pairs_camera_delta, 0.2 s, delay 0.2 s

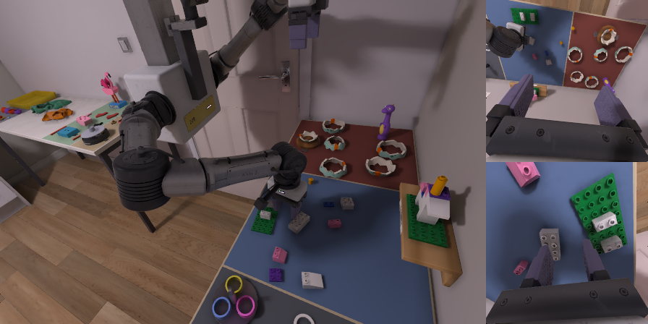R 128 134 668, 11 81 58, -78 -29 55, 45. L 154 -309 569, 14 77 62, 47 -60 64, 94. Base. Camera 601, -15 -77 -62

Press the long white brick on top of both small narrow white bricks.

R: position x=+36 y=+22 z=+1 rotation rx=+3.8 ry=+8.4 rz=+3.6 | L: position x=+0 y=+0 z=+0 | base forward=+0 left=+0 turn_left=+0.0
